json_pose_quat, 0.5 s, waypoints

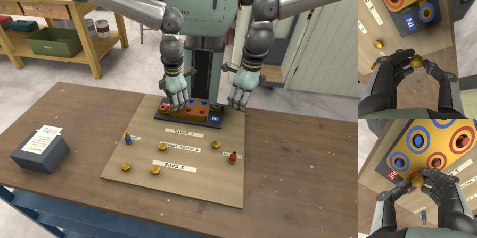R 419 -32 76, -1 1 -100, 64 77 0, 24, tips 0 -20 144, 23 16 145, 0 21 147, -23 14 145. L 417 211 121, 4 -3 -100, -90 44 -5, 23, tips 0 19 145, 23 -15 145, 0 -21 147, -23 -15 145. Base. Camera 1013 140 618, -68 -18 -71, -24 97 -2
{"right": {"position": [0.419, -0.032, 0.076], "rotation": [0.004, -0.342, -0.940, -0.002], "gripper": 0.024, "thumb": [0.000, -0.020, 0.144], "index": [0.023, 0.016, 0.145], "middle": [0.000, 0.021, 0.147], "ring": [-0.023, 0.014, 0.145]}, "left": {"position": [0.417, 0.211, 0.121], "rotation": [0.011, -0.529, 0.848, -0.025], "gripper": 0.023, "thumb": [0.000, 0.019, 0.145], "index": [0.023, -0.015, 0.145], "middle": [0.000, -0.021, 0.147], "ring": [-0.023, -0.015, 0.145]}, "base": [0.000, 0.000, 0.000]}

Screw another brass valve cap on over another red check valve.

{"right": {"position": [0.420, -0.031, 0.076], "rotation": [0.003, -0.418, -0.909, -0.001], "gripper": 0.028, "thumb": [0.000, -0.023, 0.144], "index": [0.023, 0.018, 0.145], "middle": [0.000, 0.024, 0.147], "ring": [-0.023, 0.015, 0.145]}, "left": {"position": [0.417, 0.211, 0.122], "gripper": 0.008, "thumb": [0.000, 0.013, 0.142], "middle": [0.000, -0.013, 0.144]}}
